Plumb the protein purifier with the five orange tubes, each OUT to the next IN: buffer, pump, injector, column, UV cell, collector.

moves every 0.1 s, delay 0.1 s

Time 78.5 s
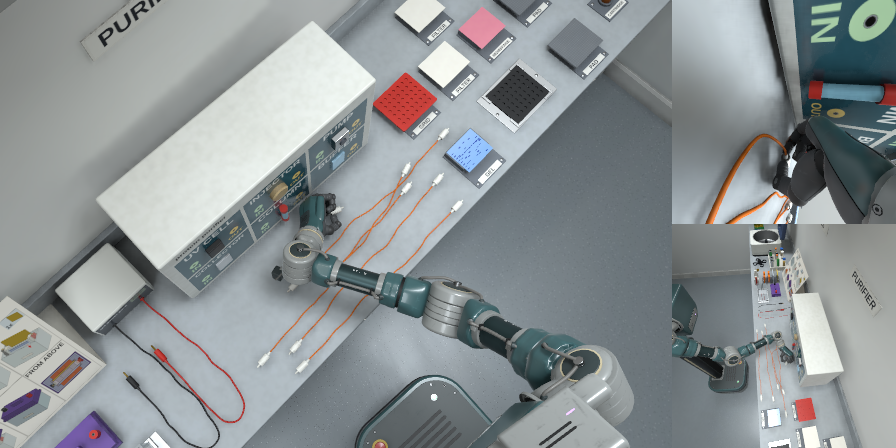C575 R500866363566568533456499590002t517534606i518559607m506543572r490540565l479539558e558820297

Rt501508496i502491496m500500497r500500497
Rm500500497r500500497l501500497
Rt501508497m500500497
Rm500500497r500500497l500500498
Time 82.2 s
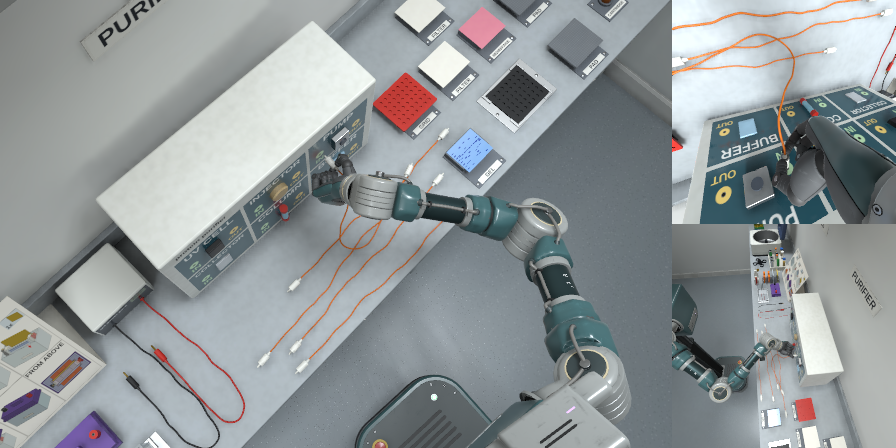C575 R499817373477538590455577455002t519534607i518558608m506545562r490544555l478543550e595800332

Rt499512492i502487492m500500499r500500499
Rt500512493m500500501r500499500l501500501
hold
Rt504510496i494492494
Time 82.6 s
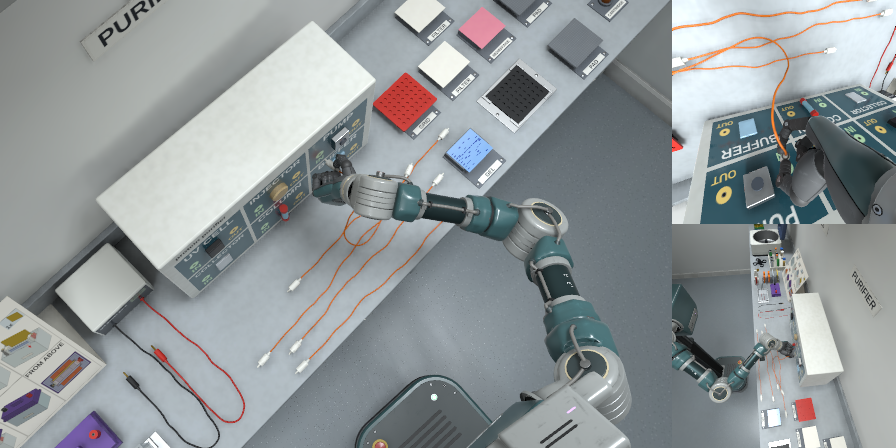C575 R499817373477538590455577456000t514537604i527555607m506545562r490543555l478543550e595800331

hold
hold
Rt505509496i497488492l500499500
hold
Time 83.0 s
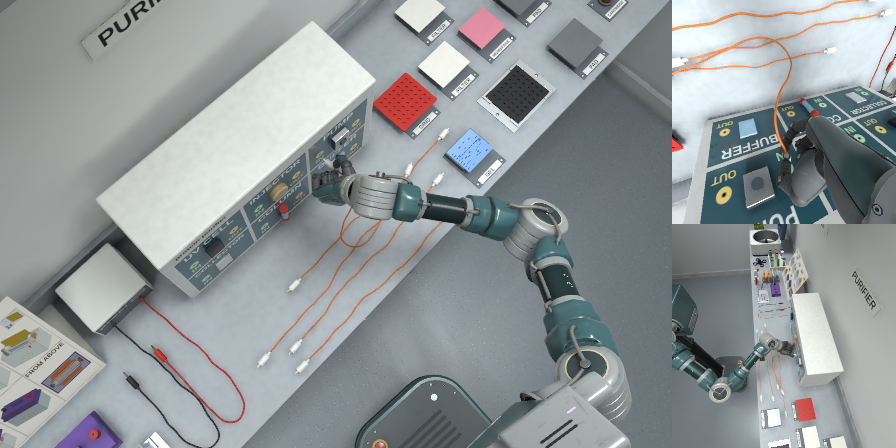C575 R499817373477538590455577456000t515537605i523557608m506545562r490543555l478542550e595800331

hold
hold
Rt505509496
hold
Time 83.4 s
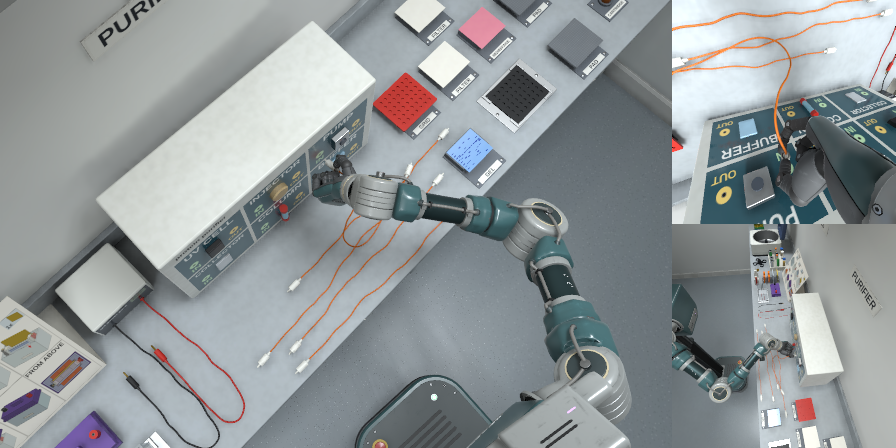C575 R499817373477538590455577456000t515537604i526556608m506545562r490543555l478542550e595800331

Rt506510496i495488491
hold
hold
Rt505511495i499487492
